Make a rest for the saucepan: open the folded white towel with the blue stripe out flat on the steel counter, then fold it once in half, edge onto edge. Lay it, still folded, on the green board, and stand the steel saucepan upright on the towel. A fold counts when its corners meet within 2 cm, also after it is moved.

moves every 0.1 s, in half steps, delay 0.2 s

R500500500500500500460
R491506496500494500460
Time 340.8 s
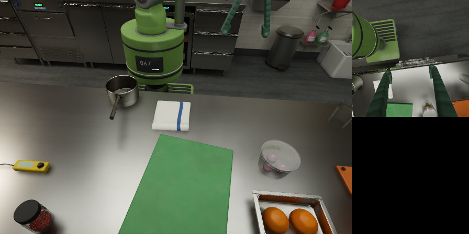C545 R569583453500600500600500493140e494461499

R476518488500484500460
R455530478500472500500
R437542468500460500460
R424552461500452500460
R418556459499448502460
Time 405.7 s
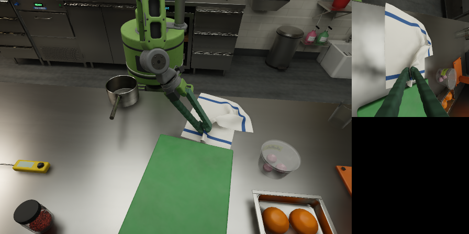C545 R530644379556582490580443485002e477493436

hold
hold
hold
hold
R507484500498504503500
R514468500497508505500
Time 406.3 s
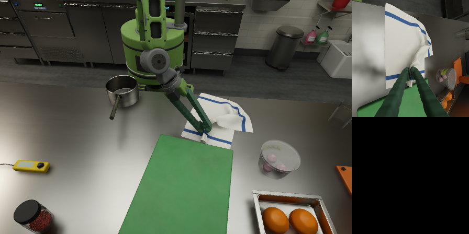C545 R530644379556582490581443485002e477493436

R519458501497510508500
R521456498497510508500
R521454495500510507500
R522454496503510507500
R522454493504508505500
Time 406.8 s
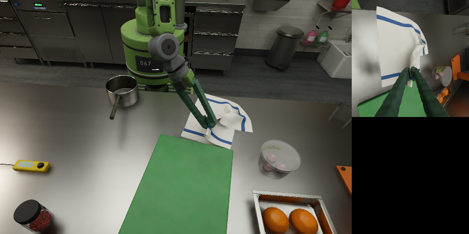C545 R534636378551584484582446481002e481485444

R520456492507508505500
R519458494507506505500
R516464494505506503500
R510480497
hold
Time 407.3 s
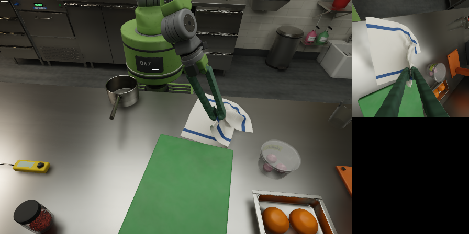C545 R539623377545588483583452472002e485479453

hold
hold
R500498500
hold
hold
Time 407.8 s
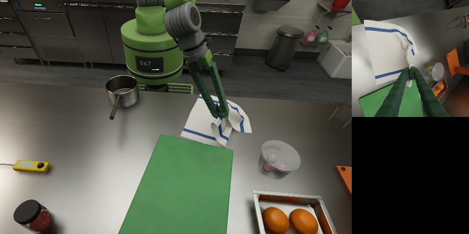C545 R541621376544588484583453470002e485478454

hold
R500502500502500501500
hold
R500502500500500500500
R489510505498500496500
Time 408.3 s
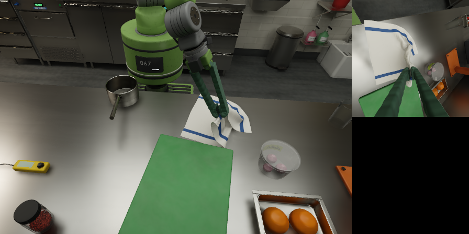C545 R541621376544588484583453470002e485478454

R474520509497500493500
R465530512499500492500
R464534513499500492500
R466536513497500493500
R468538511496500495500
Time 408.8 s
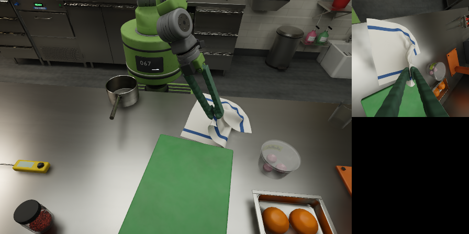C545 R536625378548586483581449471002e482479452

R470540511496500495500
R473542510498500496500
R476540510500500497500
R480538508500500497500
R482536505
